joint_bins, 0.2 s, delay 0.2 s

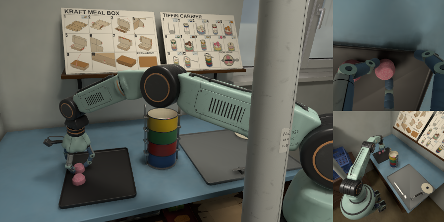R joints -44 68 43 -9 54 74, 515 505 29, 14 9 -99, 89 -45 9, 64, tips 0 -27 147, 54 31 147, -26 17 148. Torso joints 281. Base. Camera -277 431 545, 88 -31 -37, -32 -95 3

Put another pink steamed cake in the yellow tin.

128 124 131 128 129 128 89 128 128 128 128 128 128 128 128 128 128 128 128 128
